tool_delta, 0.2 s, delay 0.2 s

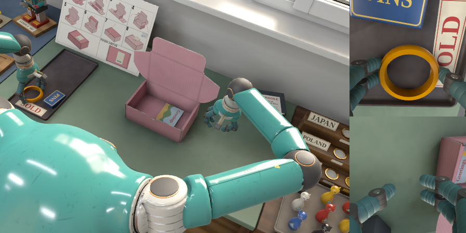R 260 957 765, -5 98 21, -90 -14 41, 32, tips 0 -25 145, 12 23 146, -12 24 146. L -426 1079 956, 0 100 0, -44 -1 -90, 73, tips 0 48 145, 12 -41 146, -12 -43 146. Base. Camera 1861, 9 77 63, 99 -11 0

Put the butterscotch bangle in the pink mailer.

R500500500500500500501t500500500m500500500 L500500487500500500484t500482499i500514499m500514499 B500500500
